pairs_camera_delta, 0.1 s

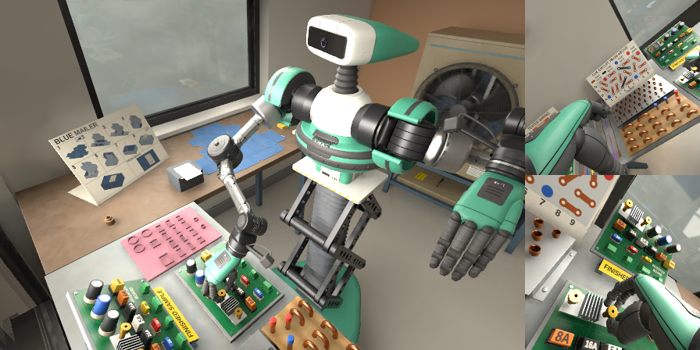R -108 324 807, 0 82 57, -84 30 -44, 15, tips 8 33 123, 26 60 124, 3 65 125, -10 40 57, -22 42 51. L 327 121 509, -1 82 58, 73 -39 56, 96, tips 15 12 123, 21 -106 124, 4 -106 125, -13 -107 122, -28 -104 102. Base. Camera 783, 0 -82 -57

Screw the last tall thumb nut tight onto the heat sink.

R: position x=-2 y=-1 z=+0 rotation rx=-0.1 ry=-23.0 rz=-16.1 grip=+9 thumb thumb_x=+6 thumb_y=-6 thumb_z=+2 index index_x=+0 index_y=+4 index_z=+1 middle middle_x=+2 middle_y=+1 middle_z=+0 ring ring_x=+0 ring_y=+0 ring_z=+6 little little_x=+0 little_y=-2 little_z=+4 | L: position x=+0 y=+0 z=+0 | base forward=+0 left=+0 turn_left=+0.0
